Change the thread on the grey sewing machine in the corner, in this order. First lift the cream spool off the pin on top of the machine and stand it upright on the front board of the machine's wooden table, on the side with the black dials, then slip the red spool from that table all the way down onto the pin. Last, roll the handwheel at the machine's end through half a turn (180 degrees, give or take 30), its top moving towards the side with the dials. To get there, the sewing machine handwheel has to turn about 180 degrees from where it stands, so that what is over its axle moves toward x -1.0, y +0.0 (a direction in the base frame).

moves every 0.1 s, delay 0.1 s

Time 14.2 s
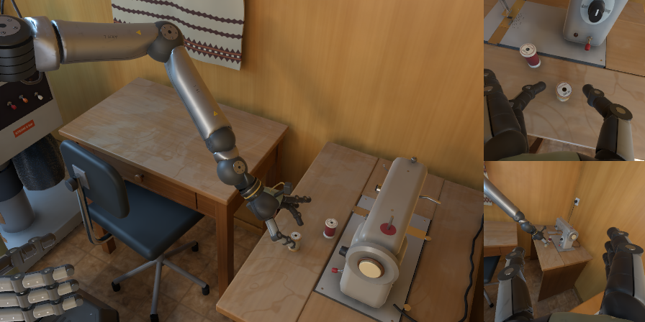C541 R439631343583509554554466423126t500425645i523574647m500574647r477574647e321672298 L539720434569567474464500407059t500539645i523398630m500462646r477398630e455622503

L533482518500498500500
L538494520500498500500
L534501518500498500500
L526503514
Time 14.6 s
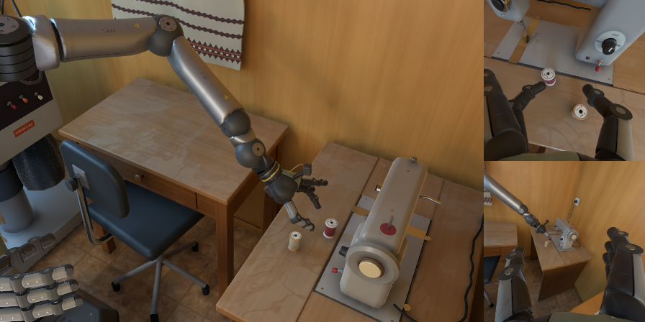C541 R439631343584509554554466423126t500425645i523574647m500574647r477574647e321672298 L554713441570567475467500406059t500539645i523398629m500462646r477398629e456621501

L516505509
L508505506
hold
hold
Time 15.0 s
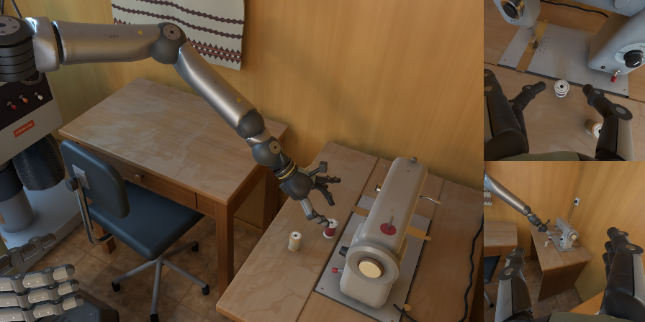C541 R439631343583509554554466423126t500425645i523574647m500574647r477574647e321672298 L561715445570567476467500405059t500539645i523398629m500462646r477398629e457623498

L499499499
hold
hold
L502506500t500497500m500503500
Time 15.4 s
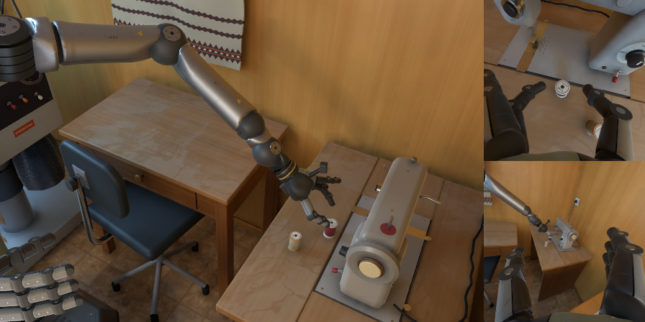C541 R439631343583509554554466423126t500425645i523574647m500574647r477574647e321672298 L561715445570567476468500405059t500539645i523398629m500462646r477398629e458623497

L505515499t500495500m500505500
L505523499
L504525499t500495500m500505500
L501522500t500495500m500505500
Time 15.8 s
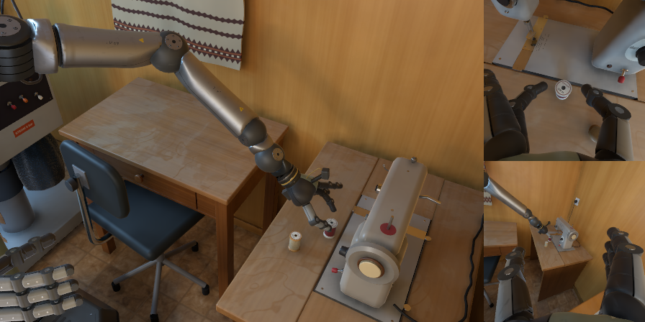C541 R439631343584509554554466423126t500425645i523574647m500574647r477574647e321672298 L563722445570567476467500405052t500536645i523398629m500466646r477398629e459627493

L499515500t500495500m500505500
L499507500t500495500m500505500
L499501500t500495500m500505500
Lt500495500m500505500
